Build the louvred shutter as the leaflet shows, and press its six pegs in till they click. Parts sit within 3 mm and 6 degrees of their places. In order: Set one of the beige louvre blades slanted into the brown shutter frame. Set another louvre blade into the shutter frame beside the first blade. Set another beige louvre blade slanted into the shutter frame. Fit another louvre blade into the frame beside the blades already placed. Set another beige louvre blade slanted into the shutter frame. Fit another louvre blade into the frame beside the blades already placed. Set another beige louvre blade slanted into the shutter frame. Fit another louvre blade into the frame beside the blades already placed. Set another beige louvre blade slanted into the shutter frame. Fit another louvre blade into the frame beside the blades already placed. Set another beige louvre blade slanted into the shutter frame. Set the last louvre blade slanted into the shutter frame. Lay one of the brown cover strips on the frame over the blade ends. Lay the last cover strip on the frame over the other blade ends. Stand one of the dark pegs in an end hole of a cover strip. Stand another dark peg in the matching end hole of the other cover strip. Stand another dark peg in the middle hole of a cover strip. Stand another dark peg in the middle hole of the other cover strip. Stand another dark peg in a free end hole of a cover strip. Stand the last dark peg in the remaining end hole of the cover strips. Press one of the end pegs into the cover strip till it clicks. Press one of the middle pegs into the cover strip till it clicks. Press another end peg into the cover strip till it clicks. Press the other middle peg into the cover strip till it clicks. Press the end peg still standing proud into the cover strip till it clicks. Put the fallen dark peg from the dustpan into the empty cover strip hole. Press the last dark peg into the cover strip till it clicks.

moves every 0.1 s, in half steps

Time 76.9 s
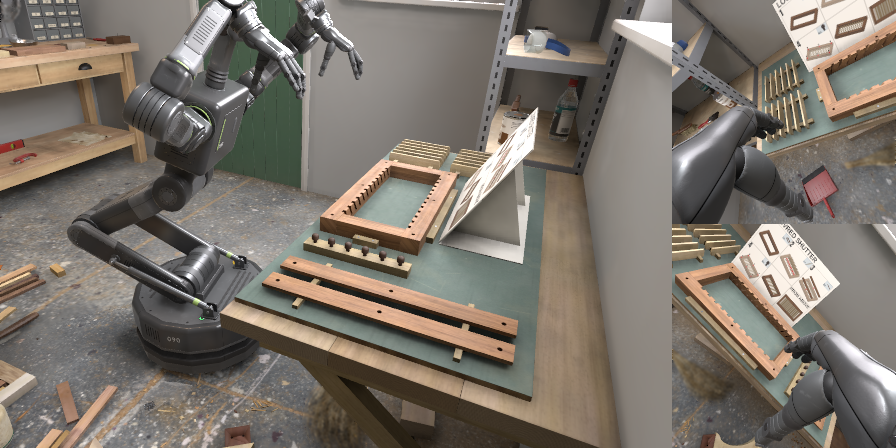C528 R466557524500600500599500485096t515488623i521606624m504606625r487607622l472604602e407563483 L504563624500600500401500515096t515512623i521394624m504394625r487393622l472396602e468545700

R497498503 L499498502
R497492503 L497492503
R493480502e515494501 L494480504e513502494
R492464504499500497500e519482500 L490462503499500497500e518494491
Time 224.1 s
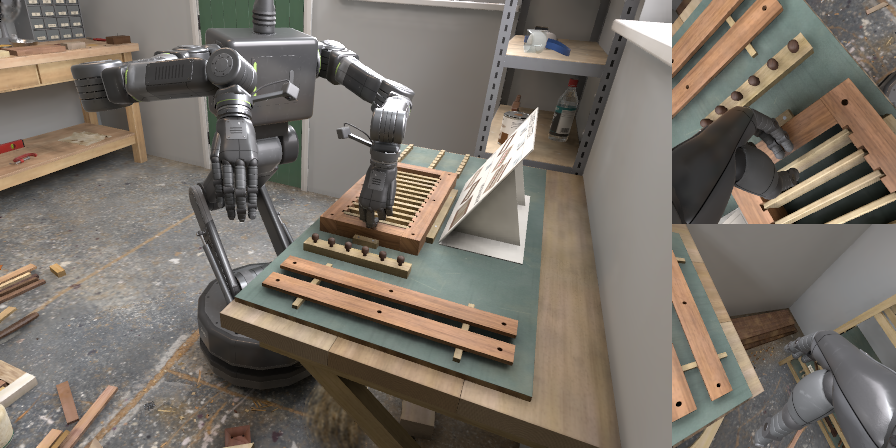C528 R464586432500600500521500402096t515488623i521606624m504606625r487607622l472604602e385550482 L528619491521583551534444576019t515471625i523436624m506438623r490460564l479461558e540568559

L494490492m501488504r500500502l500500502
L491474482i501493502r500500501e477470479
L489456477i501495501e471450475
L490444480i500504500m500502500e472442478
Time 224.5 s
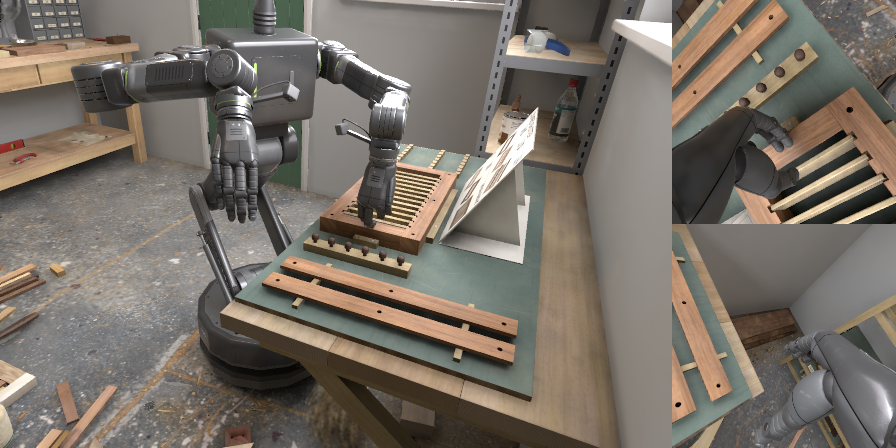C528 R464586432500600500520500402096t515488623i521606624m504606625r487607622l472604602e384550482 L527615487521583552534444576028t515471625i524429626m507427627r490460566l478461560e537562556

L492444487i500506499m499507498e474452483
L496454494i500506499m499508498
L500472500
hold
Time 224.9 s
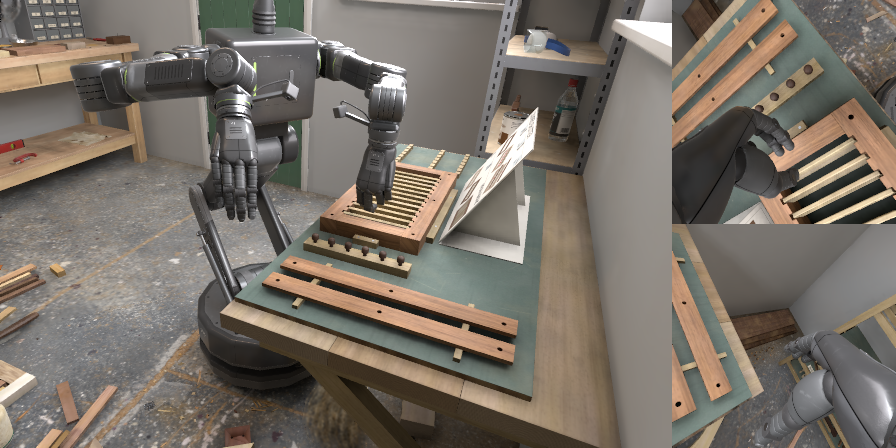C528 R464586432500600500520500402096t515488623i521606624m504606625r487607622l472604602e384550482 L525606485521583552534444576021t515471625i524435625m506434625r490460566l478461560e533555554

L501496503m500501500
hold
hold
L499498504 B500500503
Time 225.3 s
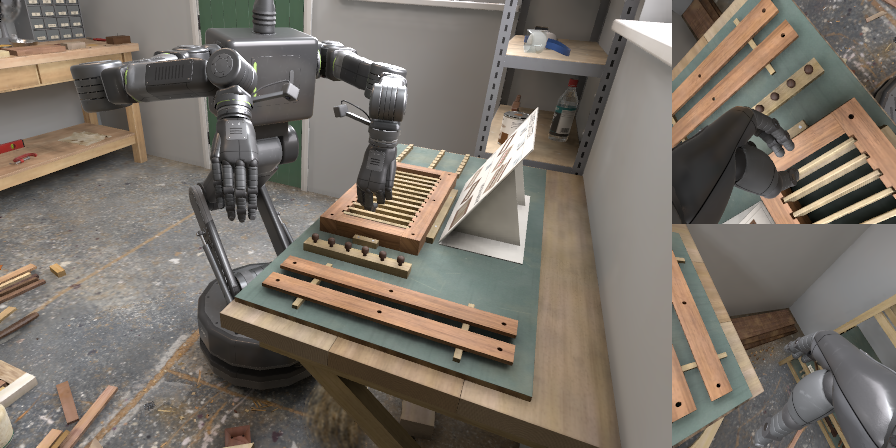C528 R464586432500600500521500402096t515488623i521606624m504606625r487607622l472604602e384550482 L526605485521583552534444576020t515471625i524435625m506435625r490460566l478461560e533555554

B498498511
B496496523
B495494536
B493492548
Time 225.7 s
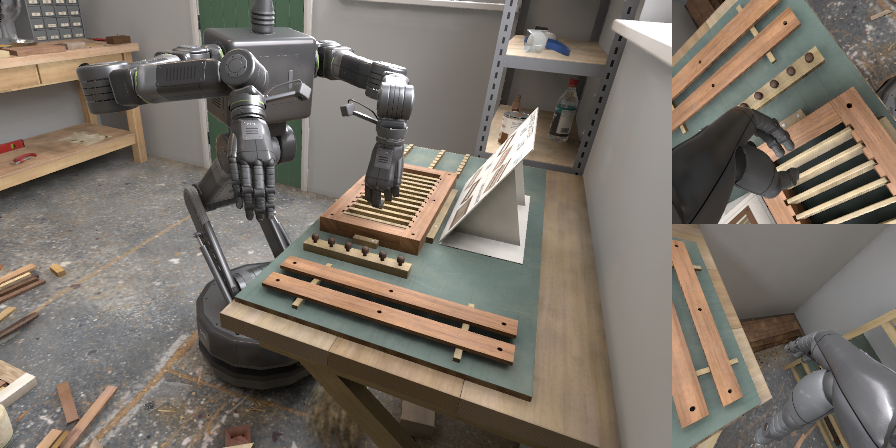C528 R473586434500600500527500404096t515488623i521606624m504606625r487607622l472604602e390550478 L531606490518583553529444578020t515471625i524435625m506435625r490460566l478461560e534555560

B492490557
B491490563
B490489569
B489488574
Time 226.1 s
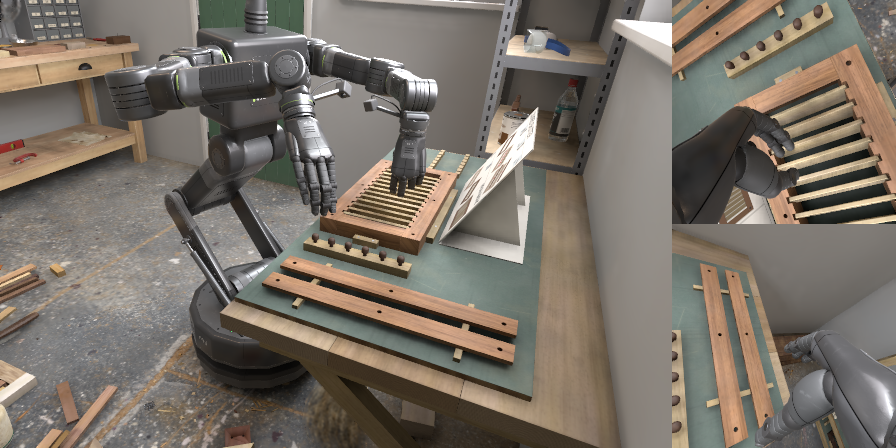C528 R498586443500600500545500411096t515488623i521606624m504606625r487607622l472604602e409550471 L545606509507583556513444582020t515471625i524435625m506435625r490460566l478461560e534555578

B489487576
B489487576
B489487573
B490488568
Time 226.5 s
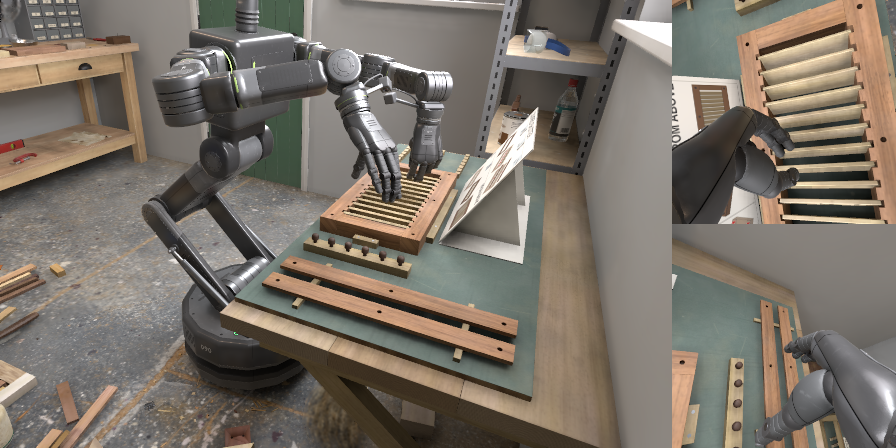C528 R526586459500600500564500423096t515488623i521606624m504606625r487607622l472604602e432550466 L555606534495583556494444583020t515471625i524435625m506435625r490460566l478461560e530555599

B491490562
L499498504 B493492552
B494493543
B495495532
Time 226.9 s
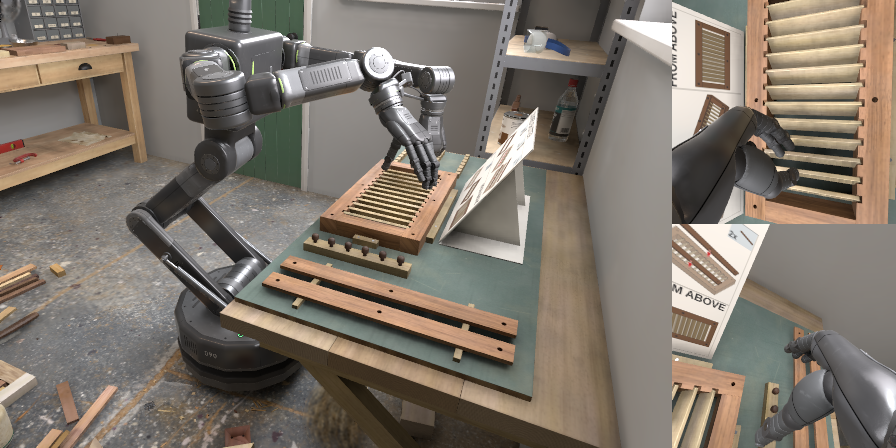C528 R543586475500600500576500435096t515488623i521606624m504606625r487607622l472604602e450550466 L560606554485583554481444581020t515471625i524435625m506435625r490460566l478461560e524555614

B497497520
B499498508
hold
hold
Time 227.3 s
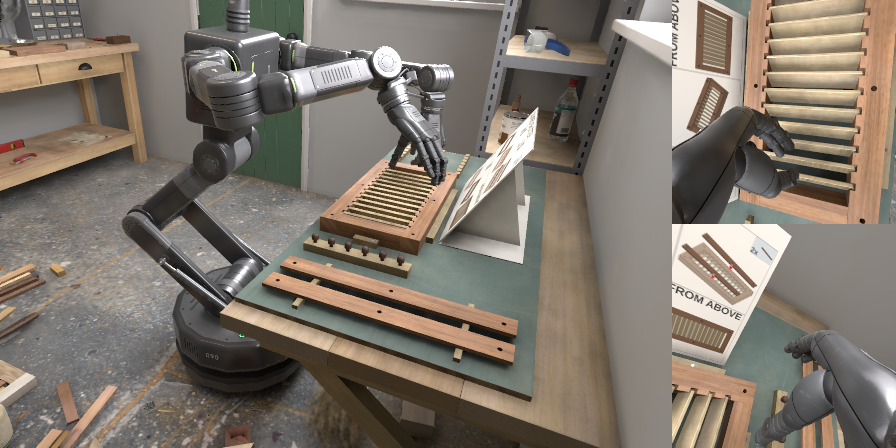C528 R546586479500600500578500438096t515488623i521606624m504606625r487607622l472604602e453550466 L560606558483583553478444580020t515471625i524435625m506435625r490460566l478461560e522555617

hold
hold
hold
Rr500499500
Ri501500500m501500500r500480501l501492504
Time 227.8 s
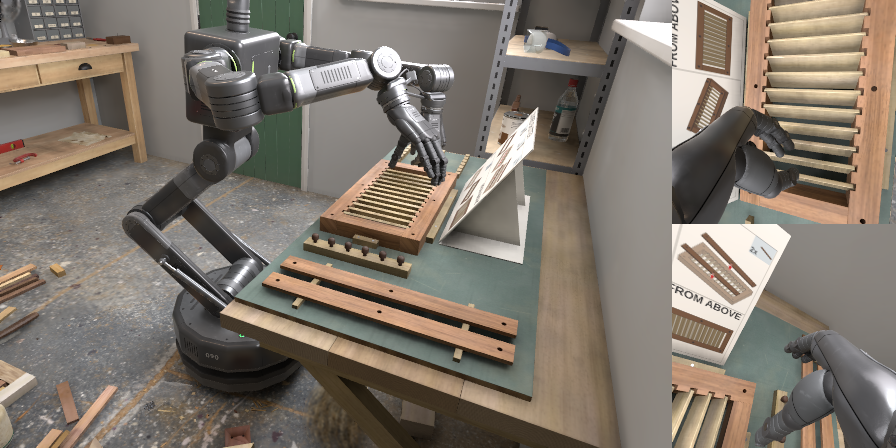C528 R546586479500600500578500438096t515488623i521606624m504606625r487605622l472604602e453550466 L560606558483583553478444580020t515471625i524435625m506435625r490460566l478461560e522555617

Ri502500500m502500500r501448487l503463506
Ri502500500r502438457l507439486
Rr502459447l506447460
Rr502486461l505474456
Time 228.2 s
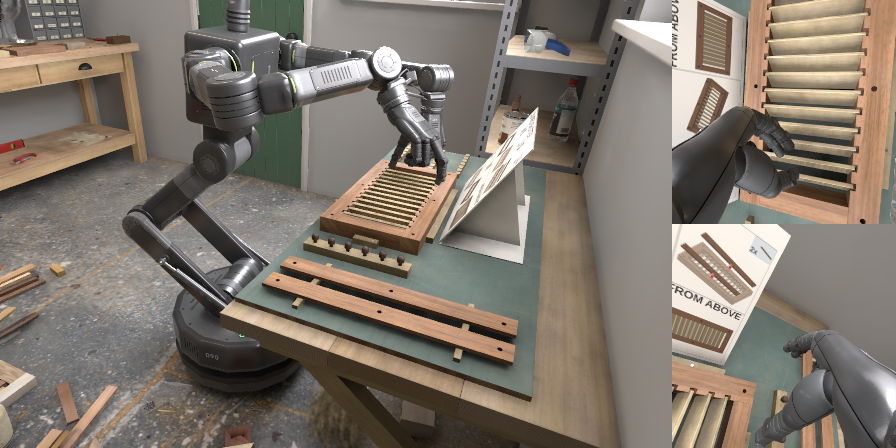C528 R546586479500600500578500438096t515488623i523606624m506606625r489540575l479539579e453550466 L560606558483583553478444580020t515471625i524435625m506435625r490460566l478461560e522555617

Rr501499487l500496474
Rr500500498l500500492
R498498499500502500500t500502501i500494501m500497500r500500497l500501495 L499496508498500499500t500502500i500498500m500498500
R494506485500512500500t500508501i500489501m500492500 L505492540492498497500t500508500i500492500m500492500e522498558
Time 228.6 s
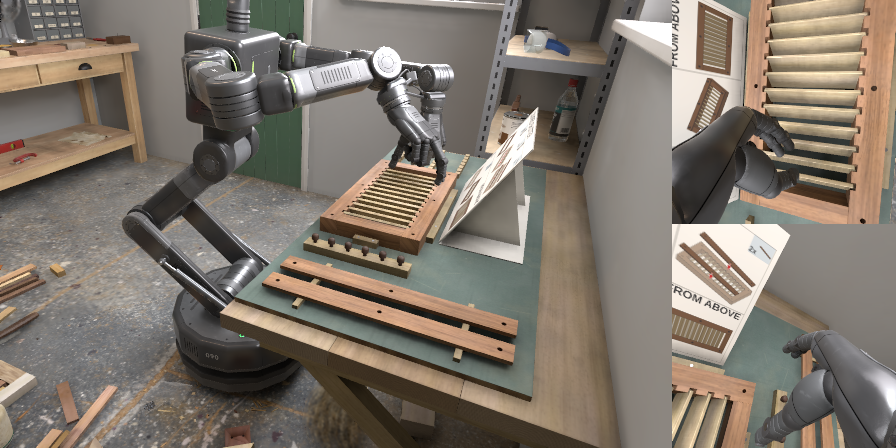C528 R546586478500600500577500437096t515489623i523601625m506605625r490540567l479539562e453550466 L560605559484583553478445580023t515472625i524434625m506434625r490460566l478461560e522555617

R489516471500524500500t500511501i501486501m500488500 L512486576487496495500t500513500i500487500m500487500
R485522463498532499500t500512501i501488500m500488500 L518480606484494492500t500517500i500484500m500484500
R483522458498536499500t500512500i500496500m500488500 L519478615479492493500t500518500i500483500m500483500
R482524454500538500500t500505500i500496500m500495500 L519478615479492493500t500518500i500483500m500483500
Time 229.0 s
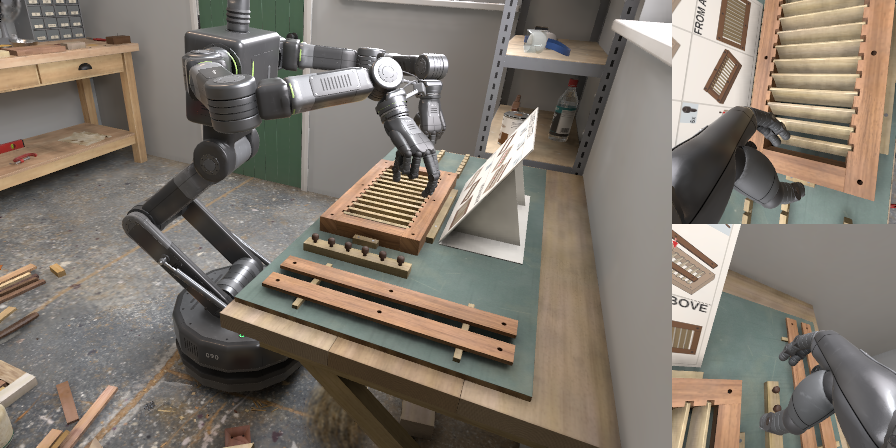C528 R544591470500600500561500421070t515504625i524589626m506589625r490540566l479539560e452552466 L565602579486590541471457585062t515492625i524414626m506414626r490460566l478461560e528556644

R483526452500538500500t500505500i500497500m501495500 L518480612481494493500t500518499i499485500m500482499e493506631
R483526452500538500500t500505500i500498500 L518478612482494492500t501517498i499486500m500482500e482504625
R485524452500536500500t500519499i499492500m500491499r500501498l500500498 L518478612479494493500e474506618
R486522455500536500500t500502500i500499500m500499500r500501500l500500499 L518478612479492493500i500493499m500494500
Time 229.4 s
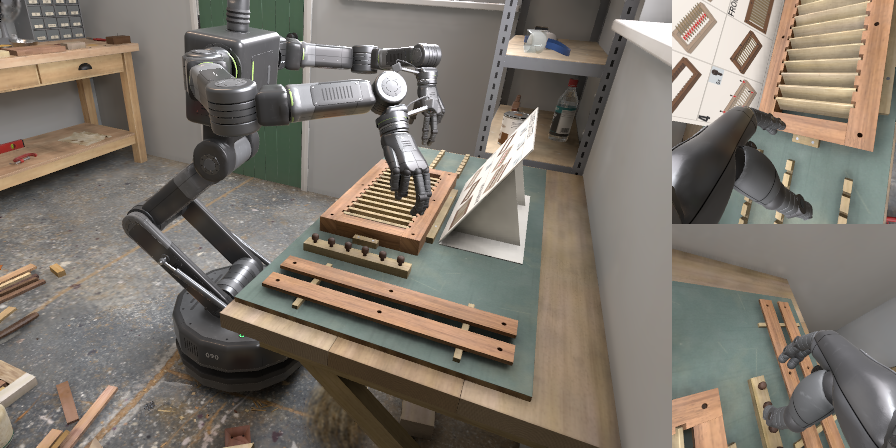C528 R540597459500600501537501407052t515516624i523583626m506583625r490540565l478540559e453553466 L569598602490596527465471589096t515511623i523397625m506394626r490460566l478461560e525558671

R483526456499536502500t500497500r500500501 L520482613481492493500
R484524454498536499500 L520480613482494492500t500501500
R484524454498536499500t500496500m500501500 L518482612481494493500
R484524454500538500500 L518480612479494493500
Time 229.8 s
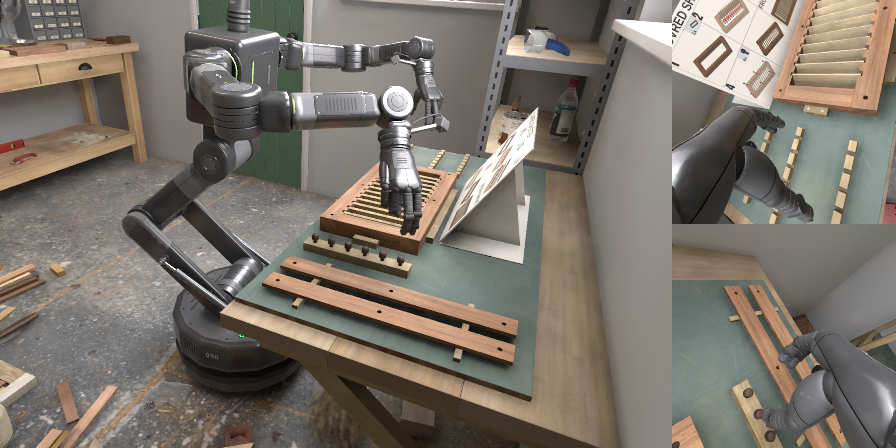C528 R537603449500600500512500401061t515509625i524585626m506586625r490540566l478539559e454555467 L573595624495599513459486590096t515512623i524394624m506394625r490460566l478461560e516560692

R484526454500538500500 L520480613479494493500e447500573
R484524454500536500500 L519482604482494492500e449496563
R485526452498536499500 L515482592486494493500
R485526452498536499500 L508488556491496497500
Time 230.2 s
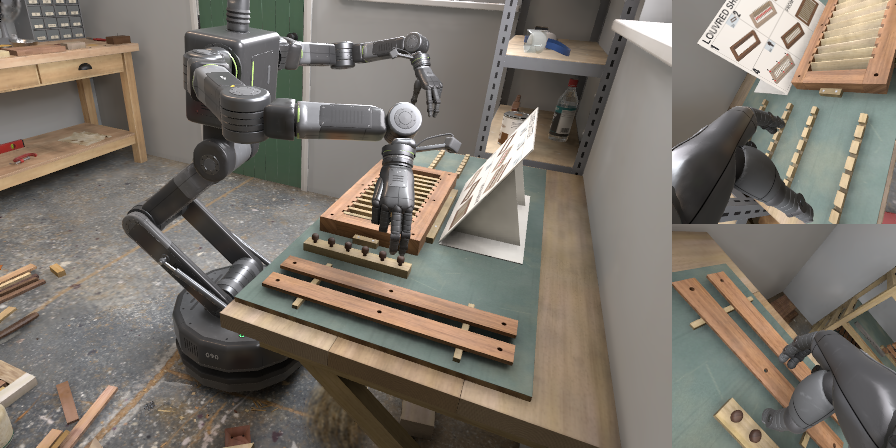C528 R534608440500600500485500401062t515508625i524585626m506586625r490540566l478539559e458558468 L577591644500600500455500589096t515512623i524394624m506394625r490460566l478461560e506560705

R485530452500536500500
R484540454500536500500
R485552459500532500500
R490552473500520500500
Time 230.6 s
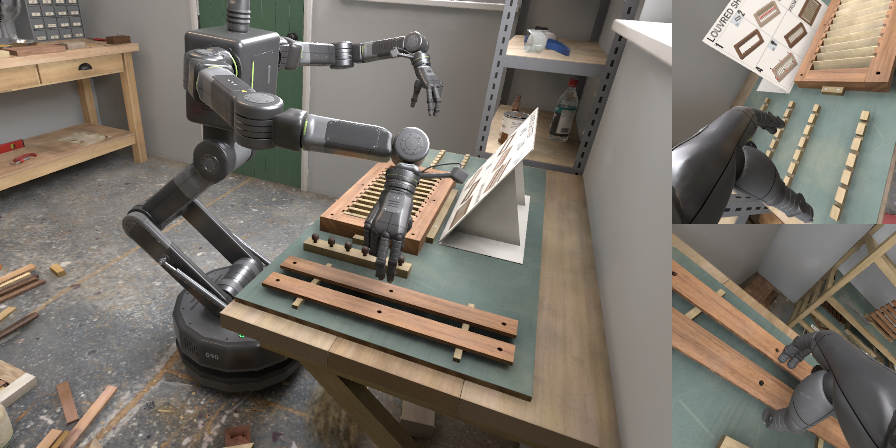C528 R532618431500600501462501407062t515508625i524585626m506586625r490540566l478539559e463561472 L578591645500600500455500589096t515512623i524394624m506394625r490460566l478461560e505560706

R495544490500508500500
R498524499
R497508501
L497498501
hold
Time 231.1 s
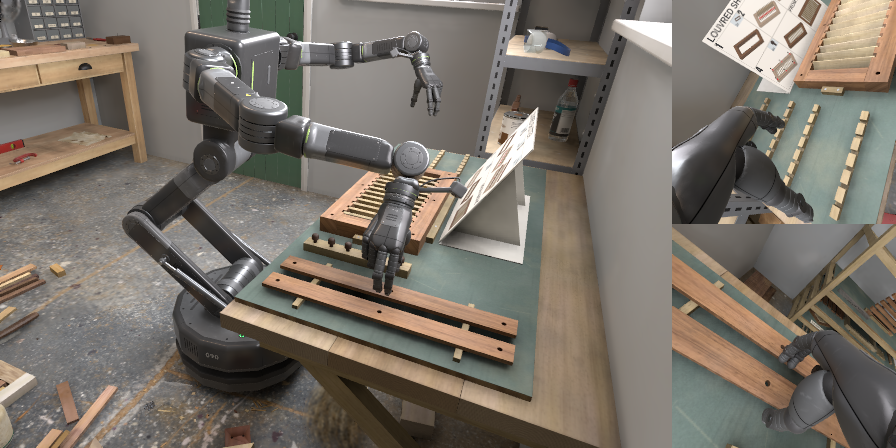C528 R531623430500600500461501408062t515508625i524585626m506586625r490540566l478539559e465564473 L578591645500600500455500589096t515512623i524394624m506394625r490460566l478461560e505560706

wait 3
R499496502 L498498499
hold
R499496502
L498498499
hold
hold
R497512501t500505500i500495500m500495500
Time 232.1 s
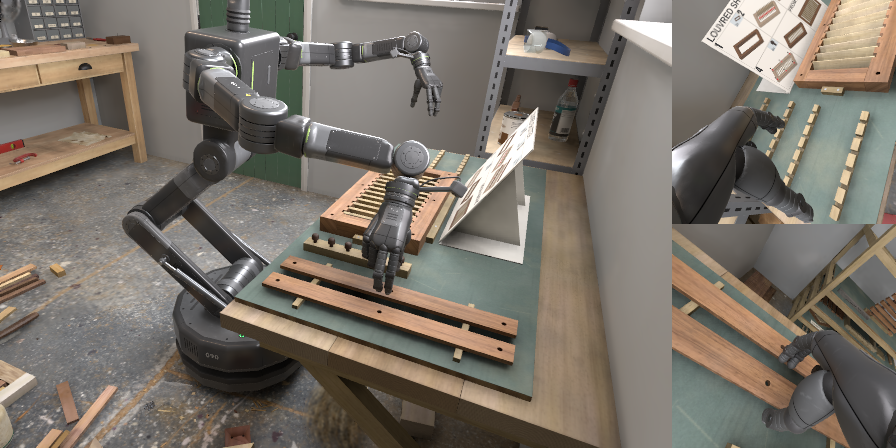C528 R532622430500600500461501408062t515508625i524585626m506585625r490540566l478539559e465564474 L578591645500600500455500589096t515512623i524394624m506394625r490460566l478461560e505560706

R496528499498500499500
R496536499m500495500
R497532497t500504500i500495500m500495500
R498520499t500504500i500495500m500495500
